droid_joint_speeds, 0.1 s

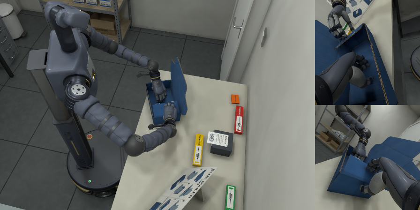R joints 69 46 -111 83 4 34 55, 505 -104 91, 10 51 -85, 15 84 52, 56, tips 15 11 124, 21 83 125, 4 82 125, -13 83 122, -27 82 111. L joints 27 28 -46 90 63 -61 -44, 469 72 17, 0 -1 -100, -22 97 -1, 33, tips 15 -23 124, 21 -72 125, 4 -72 125, -13 -72 121, -28 -74 109. Torso joints 824. Base. Camera 303 -999 1437, 9 58 -81, 99 -15 1

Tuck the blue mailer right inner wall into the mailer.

[0.46, -0.42, -0.52, -0.27, -0.38, 0.22, 0.46, 0.42, 0.000, 0.000, 0.000, 0.000, 0.000, 0.000, 0.000, 0.000, 0.000, 0.000, 0.000, 0.000, 0.000, 0.000, 0.000, 0.00, 0.00, 0.00, 0.00, 0.00, 0.00, 0.00, 0.47, -0.002, 0.012, 0.005, 0.000, 0.000, 0.000, 0.000, 0.000, 0.000, 0.000, 0.000, 0.000, 0.000, 0.000, 0.000, 0.000, 0.000, 0.000, 0.00]
